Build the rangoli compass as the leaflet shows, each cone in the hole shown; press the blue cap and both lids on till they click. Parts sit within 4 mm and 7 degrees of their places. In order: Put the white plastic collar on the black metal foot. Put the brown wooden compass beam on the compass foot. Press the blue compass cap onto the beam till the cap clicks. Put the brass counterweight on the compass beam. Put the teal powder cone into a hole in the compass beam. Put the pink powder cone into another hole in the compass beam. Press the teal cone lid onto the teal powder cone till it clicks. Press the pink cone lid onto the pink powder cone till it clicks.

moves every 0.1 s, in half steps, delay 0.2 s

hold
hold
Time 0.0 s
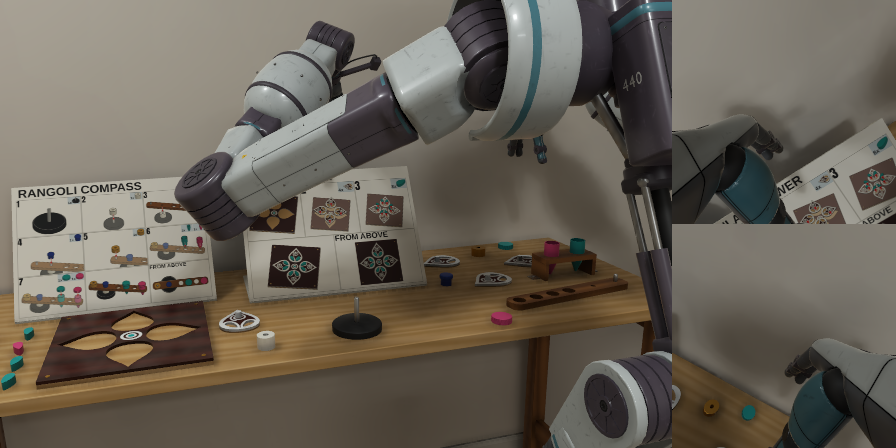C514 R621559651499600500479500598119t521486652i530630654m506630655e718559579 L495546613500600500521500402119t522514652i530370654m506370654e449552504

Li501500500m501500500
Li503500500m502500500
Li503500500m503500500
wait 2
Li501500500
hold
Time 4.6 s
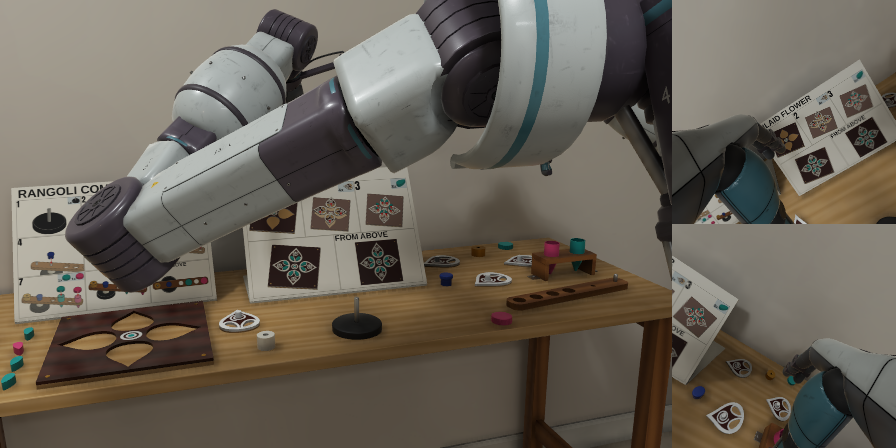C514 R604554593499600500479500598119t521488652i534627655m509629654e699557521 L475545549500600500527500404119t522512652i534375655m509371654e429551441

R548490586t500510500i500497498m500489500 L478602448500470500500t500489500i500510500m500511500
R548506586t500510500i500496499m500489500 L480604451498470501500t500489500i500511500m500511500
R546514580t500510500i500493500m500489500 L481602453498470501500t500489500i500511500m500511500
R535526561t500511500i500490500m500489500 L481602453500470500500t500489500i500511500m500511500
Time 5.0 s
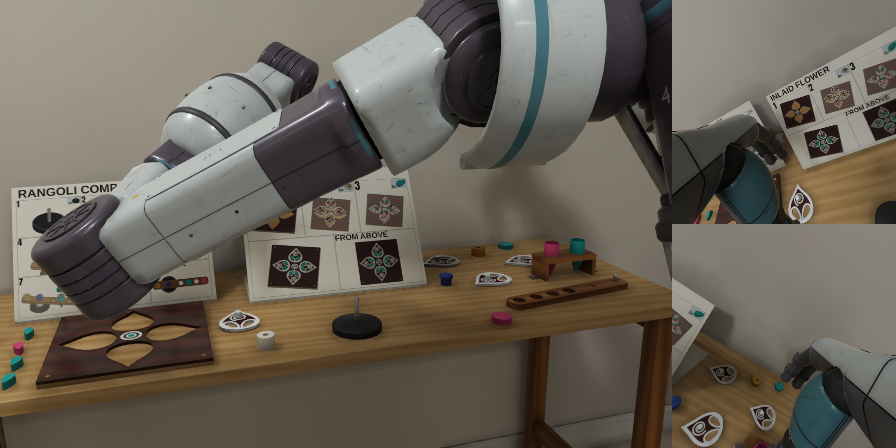C514 R612547607499600500479500598094t522501653i534616655m509615654e699551524 L470562537500600500546500411093t522499654i534388655m509385654e428554423

R522530540t500510500i500489500m500495500 L480604456500470500500t500490500i500504500m500511500
R511522519t500503500i500490500m500495500 L481606458498470501500t500492500i500504500m500505500
Rt500503500i500496500m500497500 L484608463498470501500t500497500m500504500
Rt500498500i500501500m500499500 L488610470498470501500t500498500e530540465
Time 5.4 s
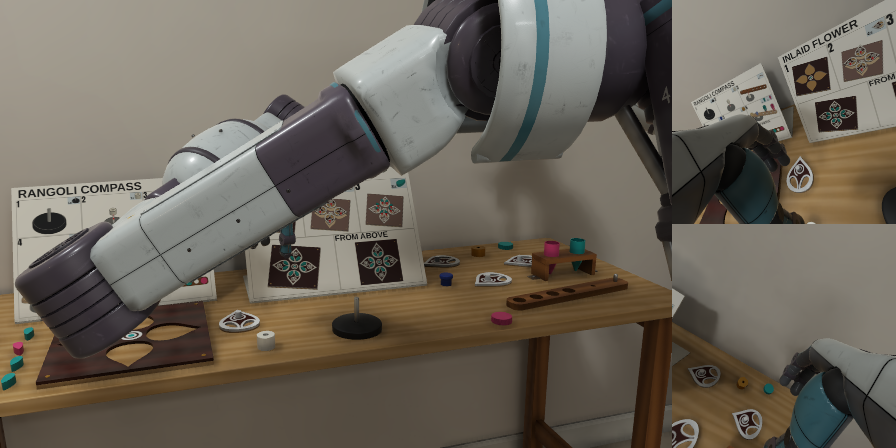C514 R620552620499600499479501598070t522514653i534606655m509603655e700551524 L466583528501600500564500423066t522486653i534401655m509399654e430559408

Rt500506500i500498500m500497500 L490608476501472502500t500498500i500502500m500503500
Rt499500500i500498500m500499500 L492592484501476502500t499500500i500500499m500501500
Rt500503500i500498500m500498500 L497572488500480500500t500499500
Rt500499500i500499500m501500500 L497540495i500499500
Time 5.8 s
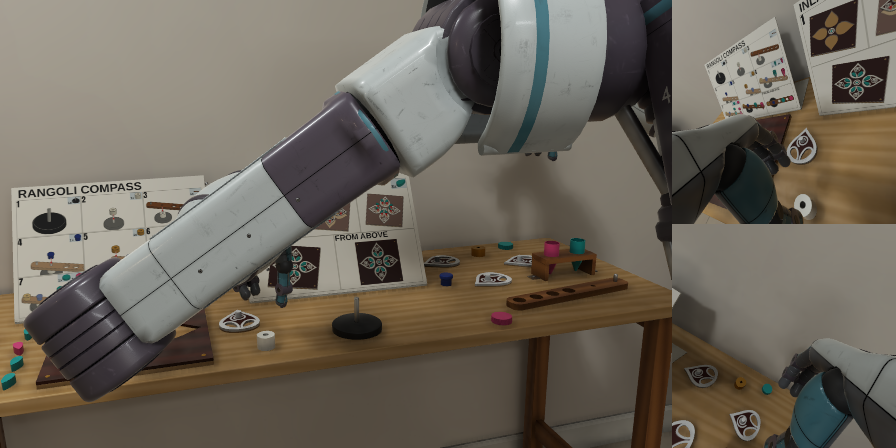C514 R620552620500600500479500598066t522515653i534602655m509600655e700551524 L462604521501600500579500438059t522482653i534403655m509403654e436566400

hold
L500502500499500503500
hold
hold
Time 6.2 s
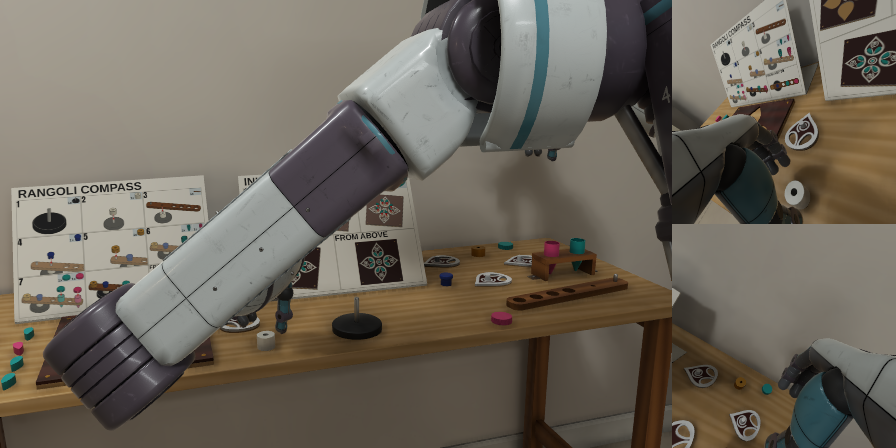C514 R620552620500600500479500598062t521517653i533600655m509599655e700551524 L462614519501600500584500445058t522481653i534402655m509403654e440572398

L501510502
L502520503t500498500i500502500m500502500
L504528502i500501500m500501500
L501528502t500492499i500504499m500504499
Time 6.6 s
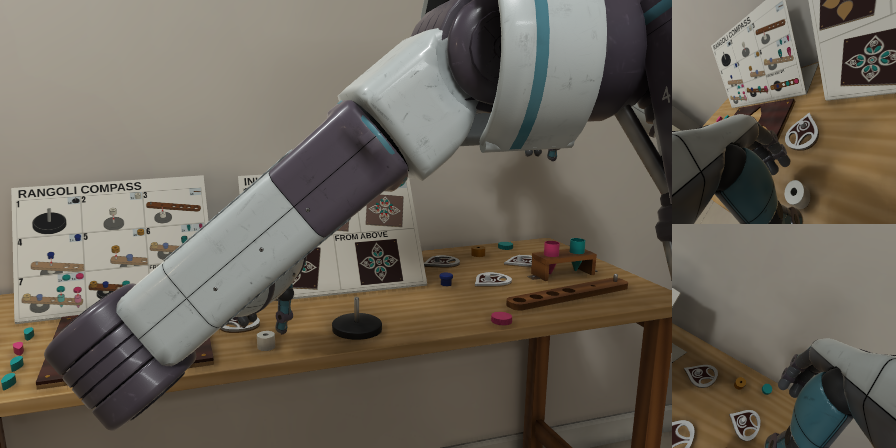C514 R620552620500600500479500598062t521517653i533600655m510599655e700551524 L462615519500600500584500445058t522481653i534402655m509403654e441572398

L501530502t500498500i500503500m500502500e502504496
L500526500t500499500i500501500m500501500
L500514500t500491499i500505500m500505500
Lt500499500i500501500m500501500
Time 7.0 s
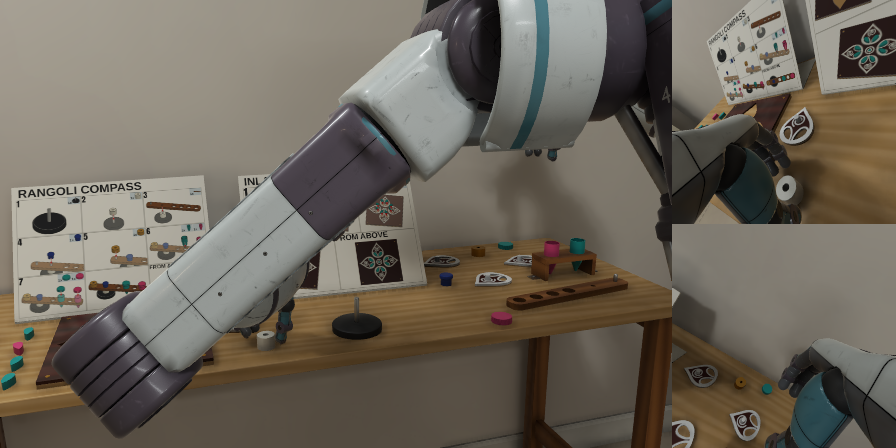C514 R620553620500600500479500598062t521517653i533600655m510599655e700551524 L462621520500600500584500445050t522476653i534406654m509406654e442574397

L500500500t500498500i500501500m500501500
Lt500492499i500505500m500505499
Lt500498500i500503500m500503500
Lt500496500i500506500m500506500
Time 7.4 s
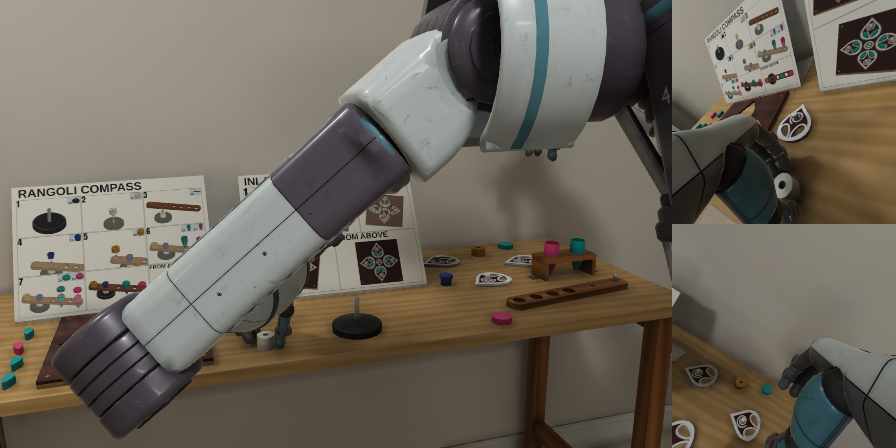C514 R620552620500600500479500598062t521517653i533600655m510599655e700551524 L462623520500600500584500445045t522473653i534408654m509408654e442574397

Lt500496501i500506500m500506501
Lt500492500i500509500m500510500
Lt500496499i500502499m500502499
Lt501485496i499507498m500506497
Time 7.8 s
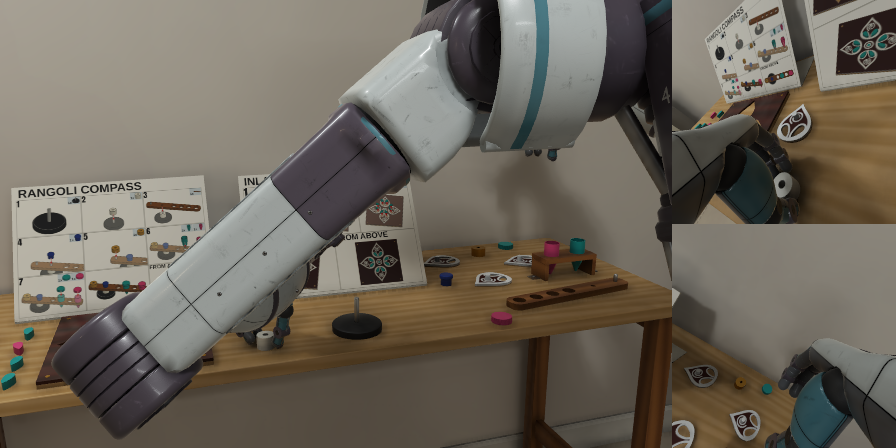C514 R620552620500600500479500598062t521517653i533600655m510599655e700551524 L462623520500600500584500445034t522468653i534414654m509414654e442574397

Lt502475492i498511497m500510496
Lt502474492i498513497m500512496
Lt502475492i498514497m499513496
Li498515496
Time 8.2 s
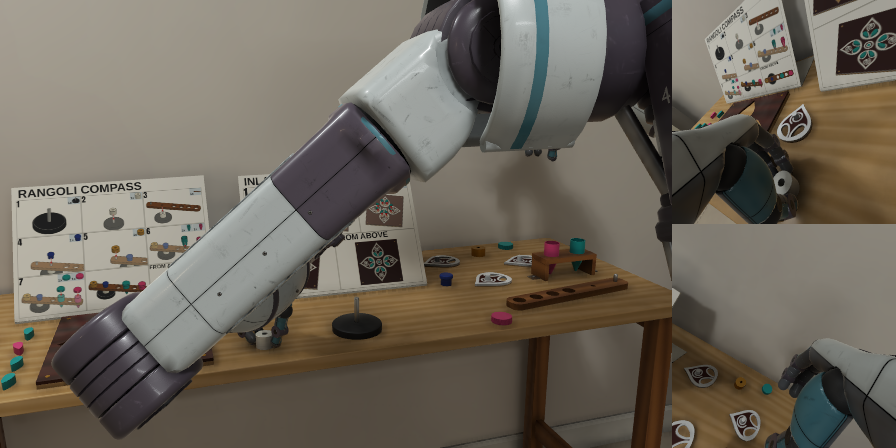C514 R620552620500600500479500598062t521517653i533600655m510599655e700551524 L462623520500600500584500445025t522463652i533417654m509418653e442574397

hold
hold
L503468501499506498500
L509438504501512497500
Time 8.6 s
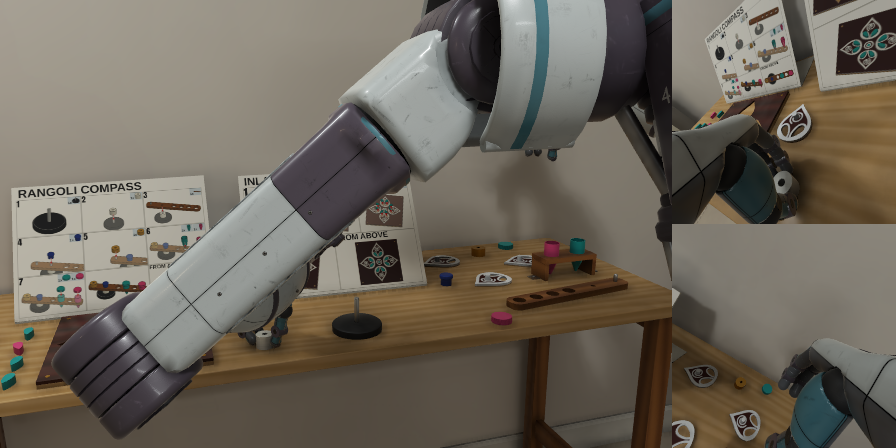C514 R620552620500600500479500598062t521517653i533600655m510599655e700551524 L462623520500600500584500445024t522463653i533418654m508419654e442574397

L526416515502520499500
L548422525502526499500t501476492i499513496m500511496
L568434538502528499500e492498552
R501502502 L581452544501528497500e503514562
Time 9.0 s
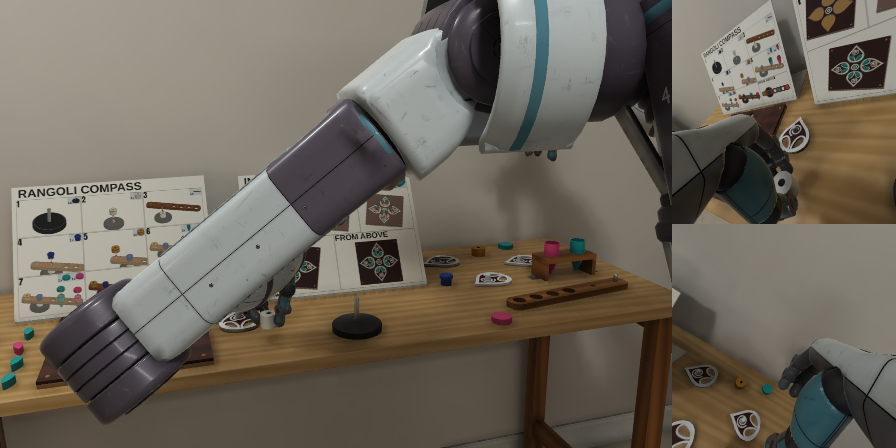C514 R620552620500600500479500598062t521517653i533600655m510599655e700551524 L466611522501600501578500437024t522463653i533418654m508419654e439571399

L588464547501530497500e514526569
L590472548502530499500e519532570
L593480549503530498500e526532569
R500498500 L589494546503528498500e529532562
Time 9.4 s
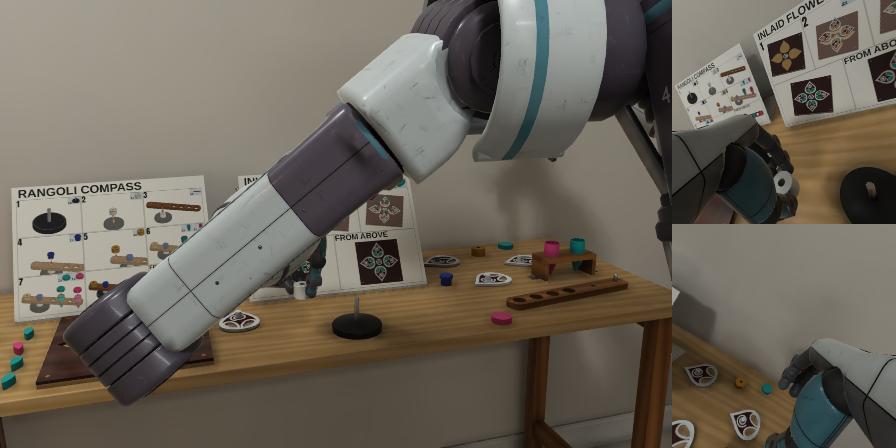C514 R620553620500600500479500598062t521517653i533600655m510599655e700551524 L482601530501600501563500423024t522463653i534419654m508419654e440573411

L570514537502524496500
L547528527501518497500
L523522514502510499500
L507510503502504499500
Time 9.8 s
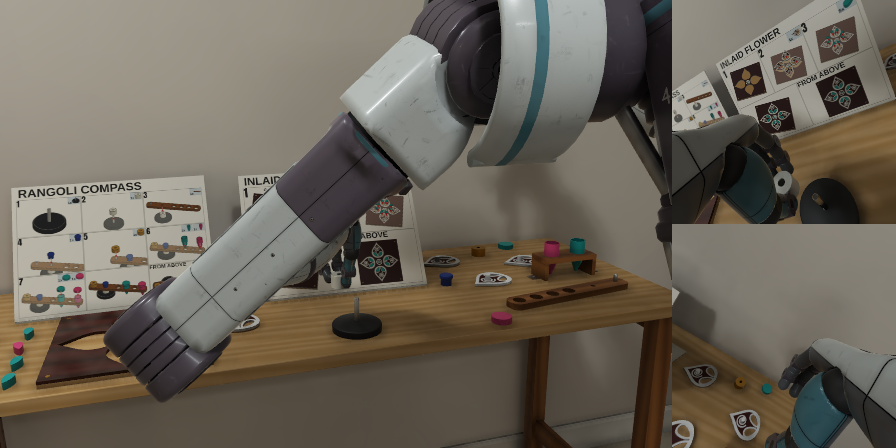C514 R620553621500600500479500598062t521517653i533600655m510599655e700551524 L499601539502600502548501412024t522463653i534419654m508419654e445579423

L499502498
hold
hold
L500500500
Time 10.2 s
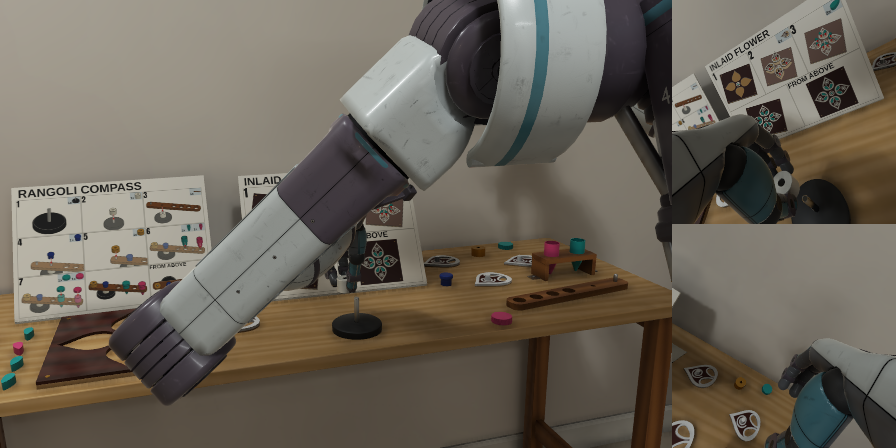C514 R620552620500600500479500598062t521517653i533599655m510599655e700551524 L501603540503600502545501411024t522463653i534419654m508419654e447581424

L502500499
L505500497
L510500496
L511500495
L511500495
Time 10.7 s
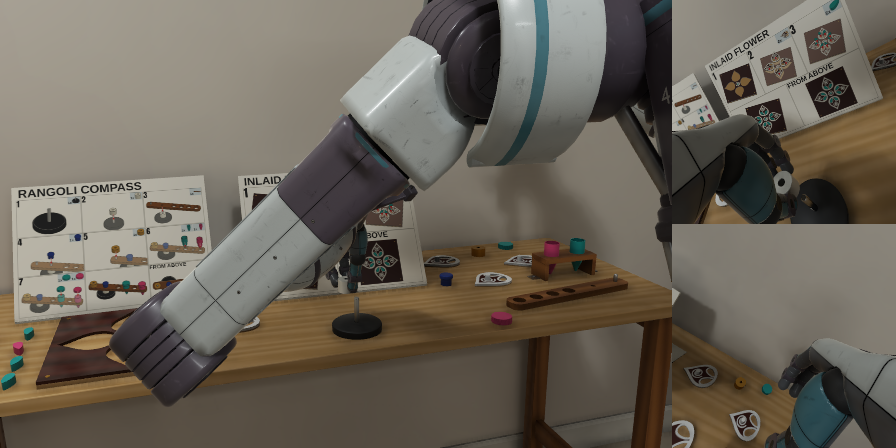C514 R620553620500600500479500598062t521517653i533600655m510599655e700551524 L501603539503600502545501411024t522463653i534419654m508419654e447581424

L511502495
L511502495499500503500
L511504495
L510504496
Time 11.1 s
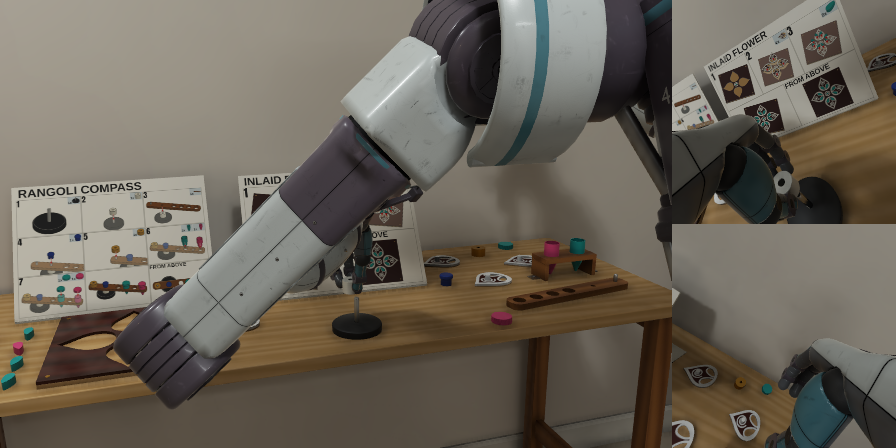C514 R620553620500600500479500598062t521517653i533600655m510599655e700551524 L504603538503600503545501411024t522463653i534419654m508419654e448582424

L510506496t501477492m501510496
L508508498
L503510498
L502512499
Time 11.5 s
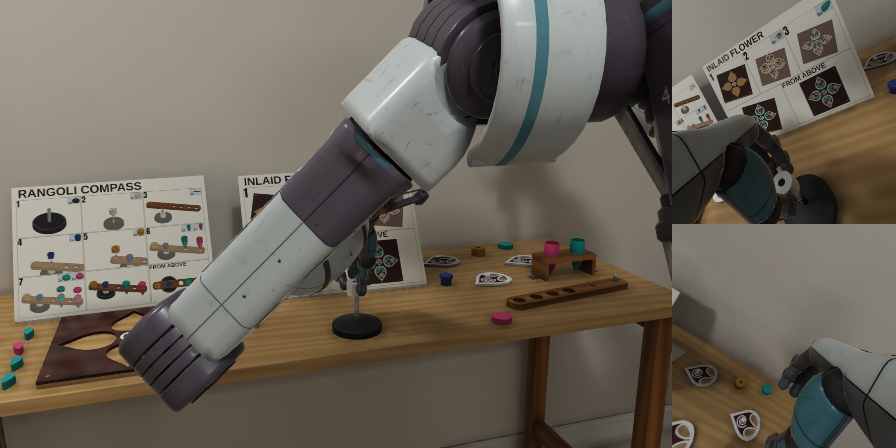C514 R620553620500600500479500598062t521517653i533600655m510599655e700551524 L506604538502600502545501411024t522463653i534419654m509419654e449583424

L500512500
L500512500
L500512500
L500512500
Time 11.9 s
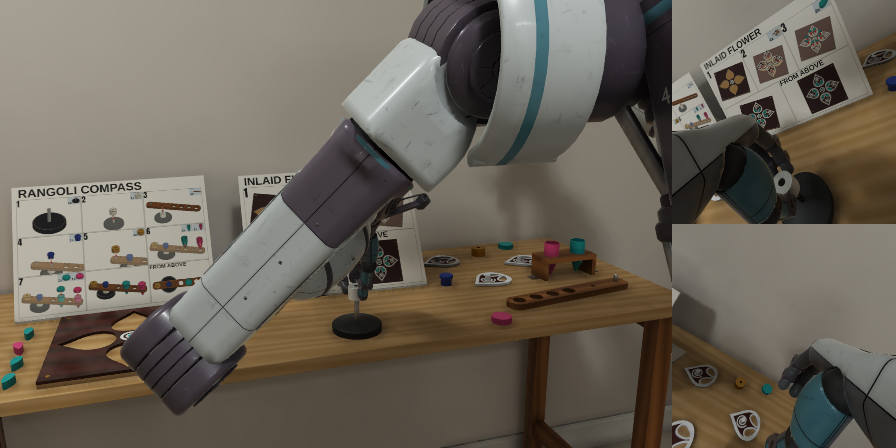C514 R620553620500600500479500598062t521517653i533599655m510599655e700551524 L506607538502600502545501411024t522463652i534419654m509419654e450584424

L500512500
L500512500
L500510500
L500510500
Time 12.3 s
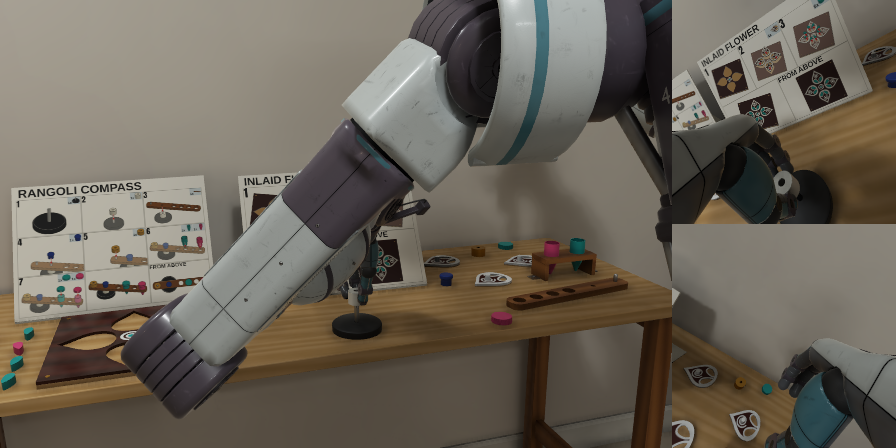C514 R620553620500600500479500598062t521517653i533600655m510599655e700551524 L506609538502600502545501411024t522463652i534419654m509419654e450584423

L500510500
L500512500
L500512500
L500512500
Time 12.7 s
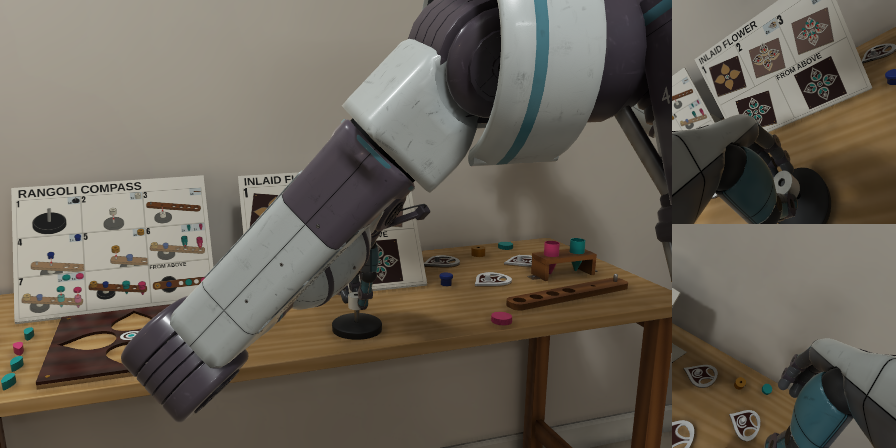C514 R620553620500600500479500598062t521517653i533600655m510599655e700551524 L506611538502600502545501411024t522463652i534419654m509419654e451585422

L500512500
L500512500e498496497
L500512500
L500510500
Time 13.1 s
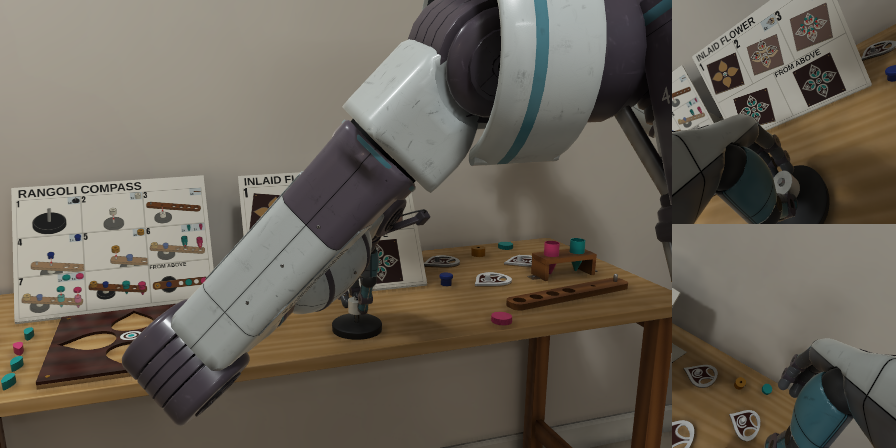C514 R620553620500600500479500598062t521517653i533599655m510599655e700551524 L506614538502600502545501411024t522463652i534419654m509419654e451585421

L502512499
L500512500
L500512500
L500512500
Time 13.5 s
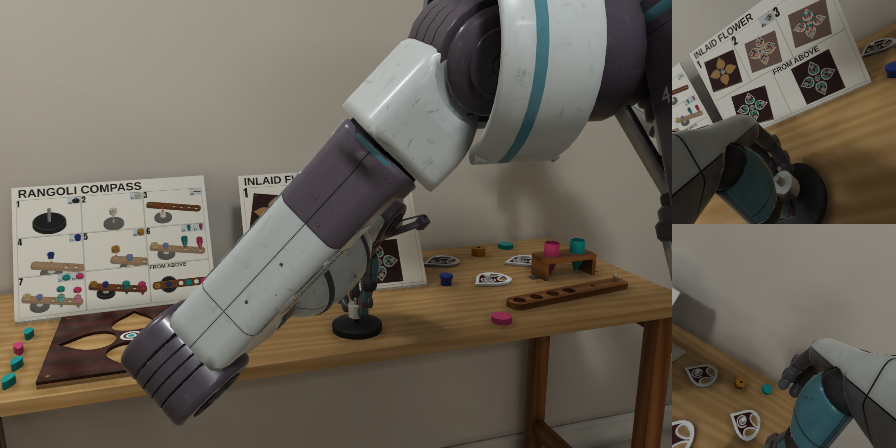C514 R620553620500600500479500598062t521517653i533600655m510599655e700551524 L506616538502600502545501411024t522463652i534419654m509419654e451585420

L500512500
L500510500t502476492i497513496m499511496
hold
hold
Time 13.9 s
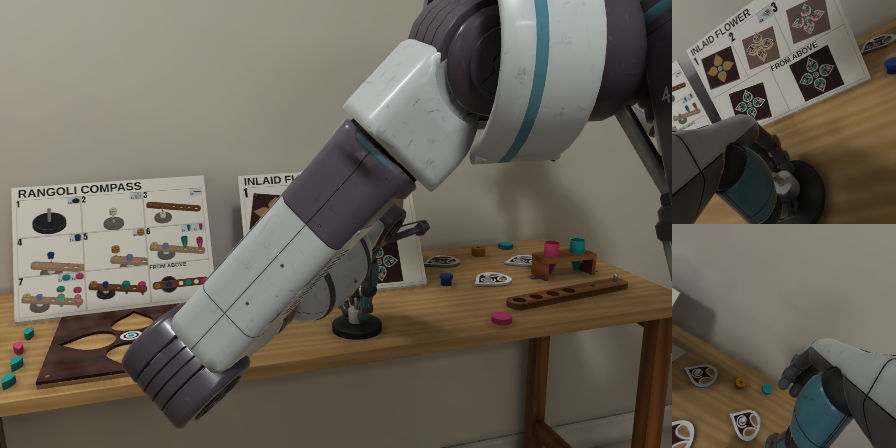C514 R620553620500600500479500598062t521517653i533600655m510599655e700551524 L506619538502600502545501411024t522463652i534419654m509419654e451585419

Lt501482495i499510497m500508497
Lt500494498i500504499m500503499
Lt500501500i501500500m501500500
Li500499500m500499500
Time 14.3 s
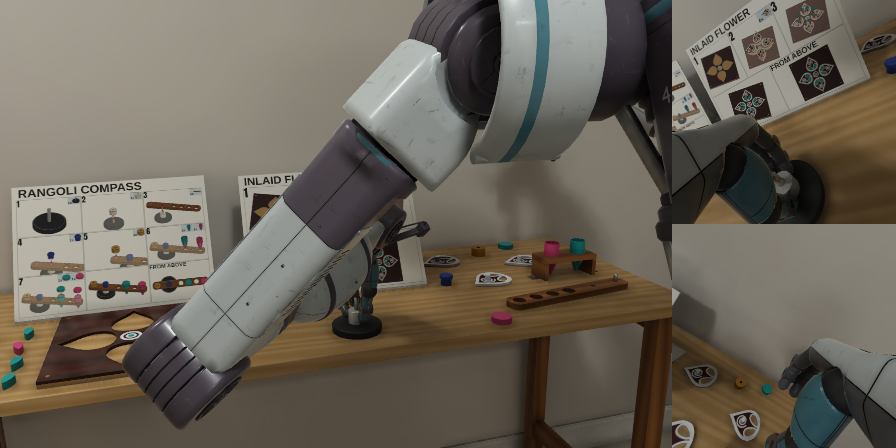C514 R620553620500600500479500598062t521517653i533600655m510599655e700551524 L506619538502600502545501411024t522463652i534418654m509419654e452586419

Lm500499500
Lt500500499i499499500m500499500
Lt500502500i499497500m500497500
Lt500507500i499494500m500494500
Lt500507501i500494500m500494500
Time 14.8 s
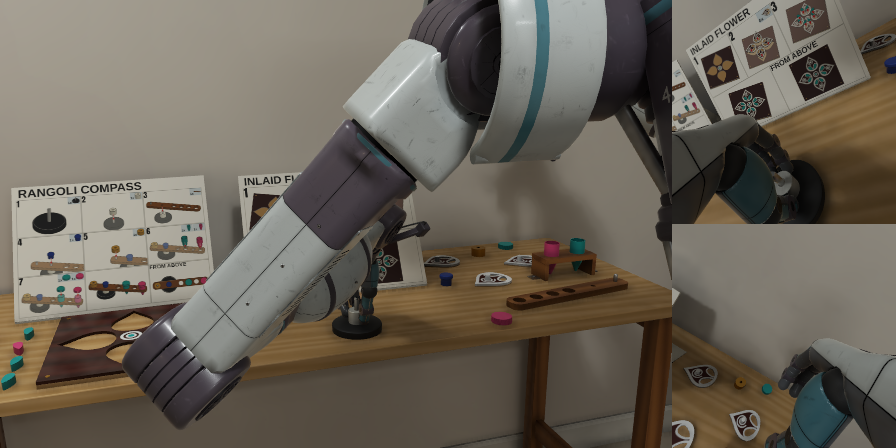C514 R620553620500600500479500598062t521517653i533600655m510599655e700551524 L506619538502600502545501411029t522466652i534416654m509417654e452586419

Li500497500m500497500
L500494500
L503466501t500505500i500497500m500496500
L511438503t500507500i500493500m500493500
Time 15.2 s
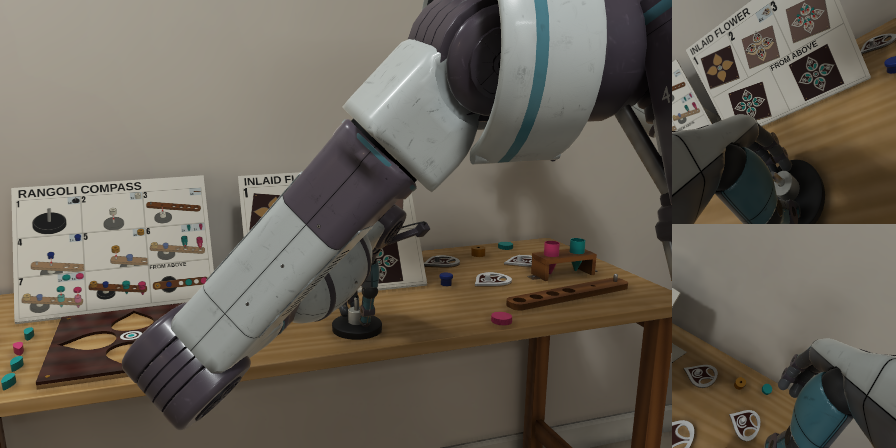C514 R620553620500600500479500598062t521517653i533600655m510599655e700551524 L506619538502600502545501411042t522473653i533411654m509411654e451586419

L545436517t500510500i500490500m500490500e518512560
L583456529498502501500t500511500i500489500m500489500
L606476539t500509500i500492500m500491500
L611486540498502501500i500495500m500495500
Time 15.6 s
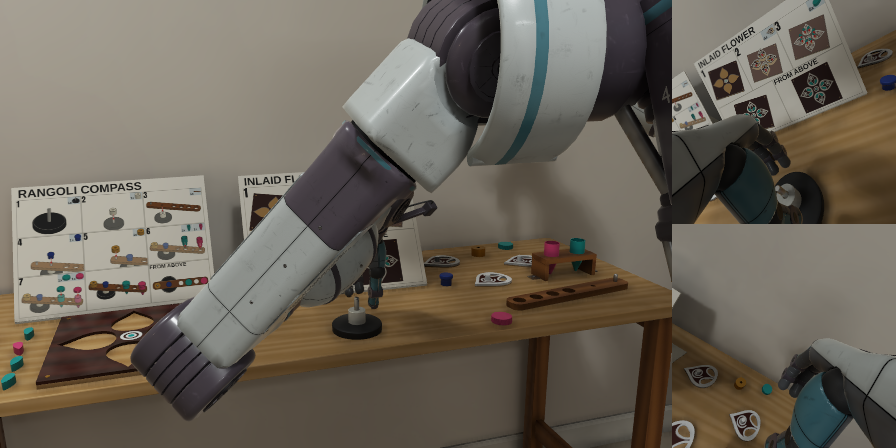C514 R620552620500600500479500598062t521517653i533599655m510599655e700551524 L512609539502600503545502411058t522481653i533403654m509402654e452586424

L610492538e580538589
L612494537500504500500e580530585
L610496538e582524581
L610498538e586520576
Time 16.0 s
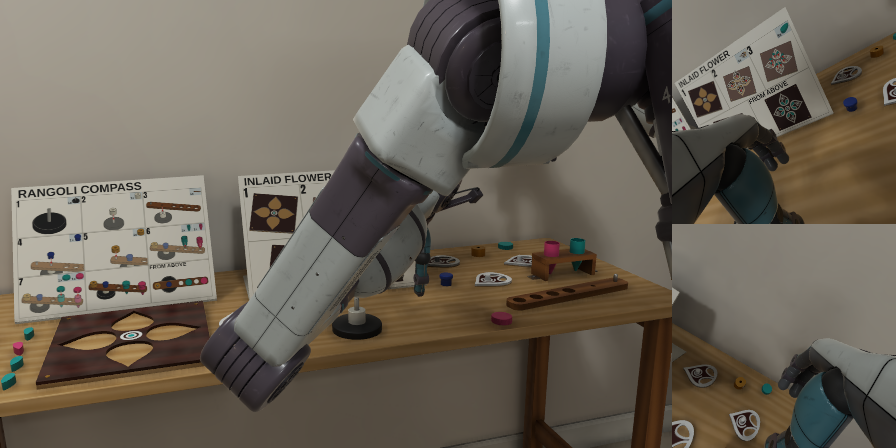C514 R620553621500600500479500598062t521517653i533599655m510599655e700551524 L534606547501600502544501410071t521488653i533396654m509396654e469595443

L610498538500502500500e587516573
L612498537e589510570
L610500538500502500500e590506567
L610500538500502500500e590502562
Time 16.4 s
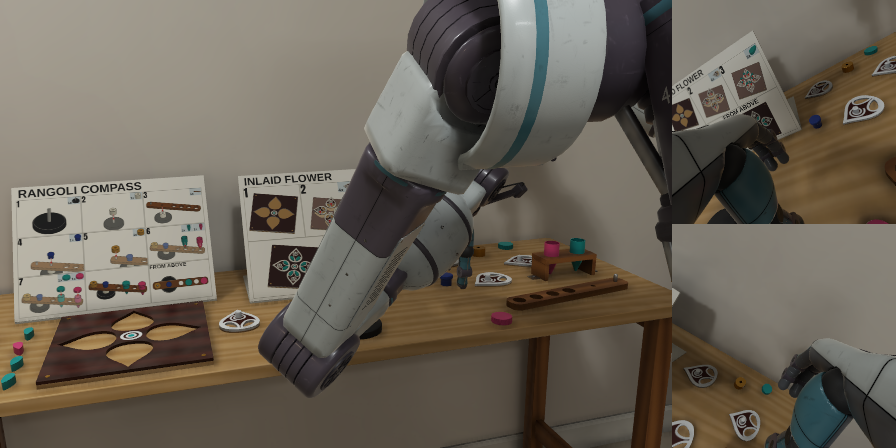C514 R620553620500600500479500598062t521517653i533600655m510599655e700551524 L557605554501600502543501410072t521488653i533396654m509396654e486599459

L609502536500504500500e589498558
L610500538500504500500e590494555
L610500538e591490552
L612502537500502500500e590488548
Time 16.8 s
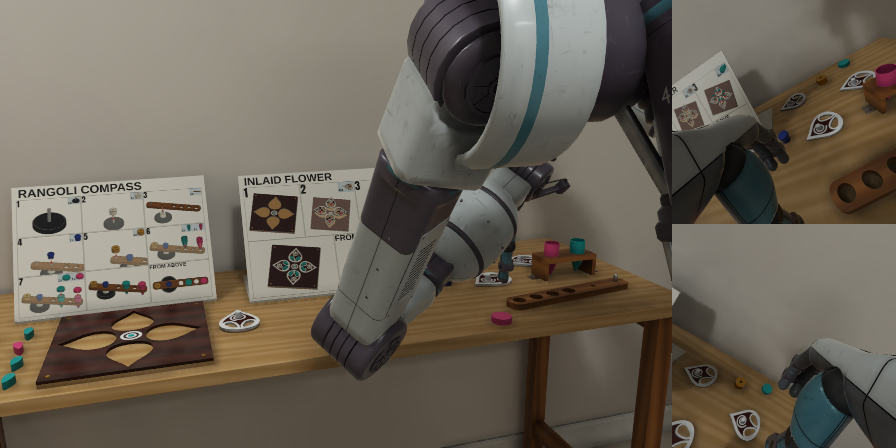C514 R620553620500600500479500598062t521517653i533599655m510599655e700551524 L579606562500600501541501409072t521488653i533396654m509396654e505600472

L610504538e588484545
L610506538502502499500e583478543
L609510536502504499500e562460558
L609516536e542440577
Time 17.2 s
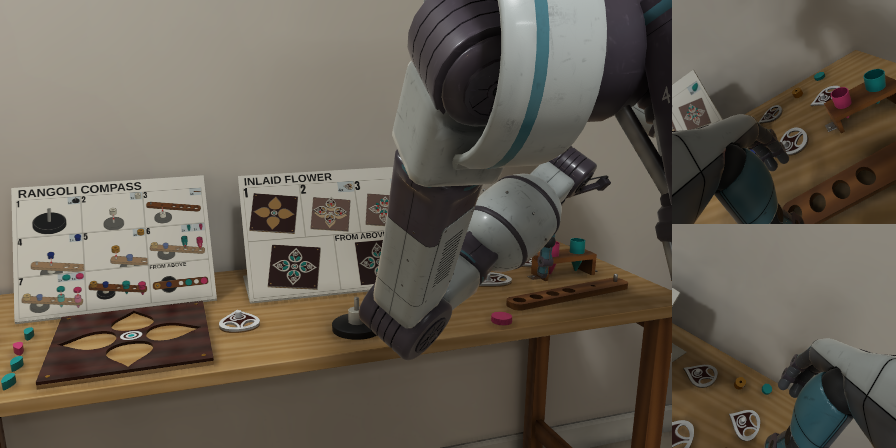C514 R620553620500600500479500598062t521517653i533599655m510599655e700551524 L602606569500600500540500408072t521488653i533396654m509396654e524597482

L605526537499502498500e533428585
L598536534499502498500e534428578
L575544527e521438562
L549544519501502497500e510452543
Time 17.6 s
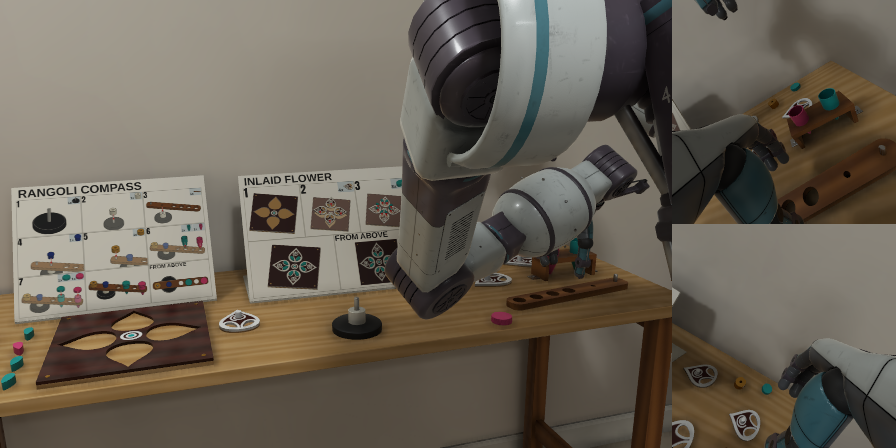C514 R620553620500600500479500598062t521517653i533599655m510599655e700551524 L624610576499600500539500408072t521488653i533396654m509396654e535586497

L522530510e500474523
Le495490508
hold
L497500499
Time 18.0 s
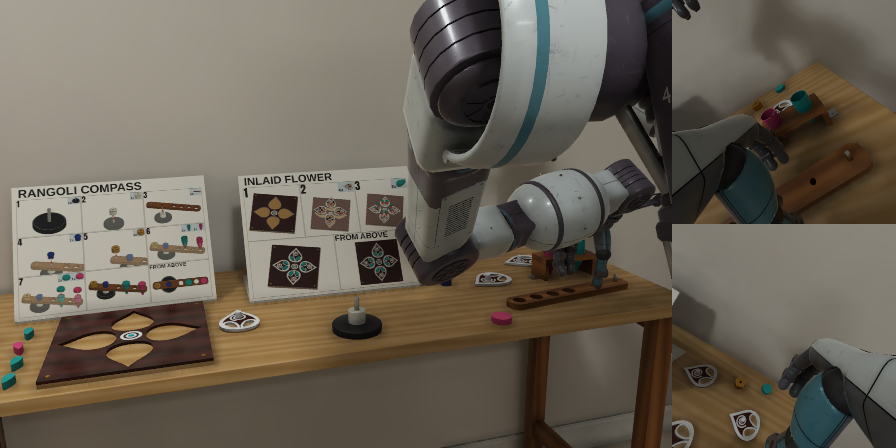C514 R620553620500600500479500598062t521517653i533599655m510599655e700551524 L634617580499600500538500407072t522488653i533396654m509396654e540576506

L500504500
L502514499503500501500e494492509
L504526500t500497500i500502500m500502500e489482516
L502534499503502501500t500495500i500505500m500505500e486476520
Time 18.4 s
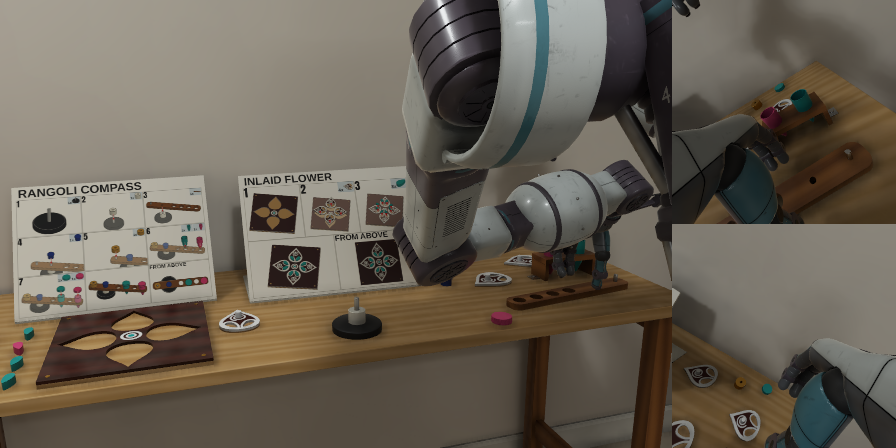C514 R620553620500600500479500598062t521517653i533599655m510599655e700551524 L633618580500600500538500407072t522488653i533396654m509396654e539576506

L502534499t500495500e488476519
L500522500500500500500t500497500i500501500m500501500e493484511
Lt500490500i500504500m500504500
Lt501483499i500507500m500507499
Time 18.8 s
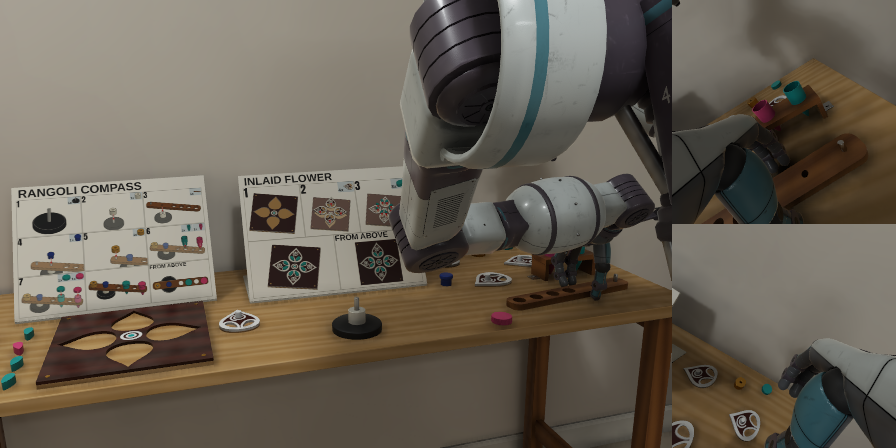C514 R620552620500600500479500598062t521517653i533599655m510599655e700551524 L634624580500600502537502407063t521484653i533400654m509400654e537572510

L498506501t501483498i500508500m500508499
Lt502475495i499512498m500511497
Lt502475493i499514497m499513497
Lt502476494i499514497m499513497
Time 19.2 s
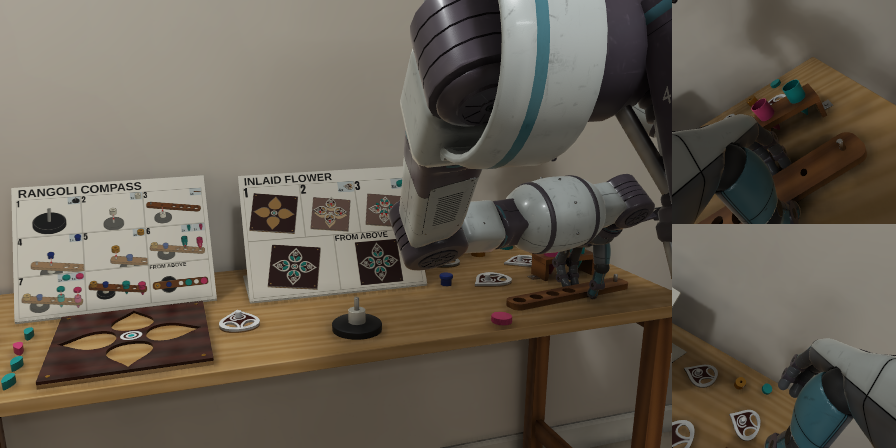C514 R620553620500600500479500598062t521517653i533599655m510599655e700551524 L634624579500600501537501407044t522471652i533407655m509407653e537571510

hold
Lt502476494i499514498m500513498
hold
Lm500512497
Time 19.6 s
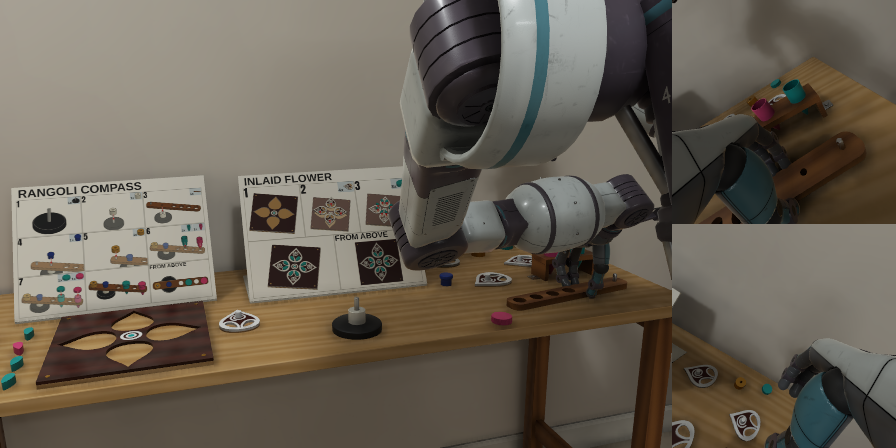C514 R620552620500600500479500598062t521517653i533599655m510599655e700551524 L634624579500600501537501407040t522470652i533409654m509409653e537571510

hold
L500500500
L497478499500506500500e481470523
L495454499500516500500e464452534
L484440496500526500500e443452530
L474448488500534500500e429468515
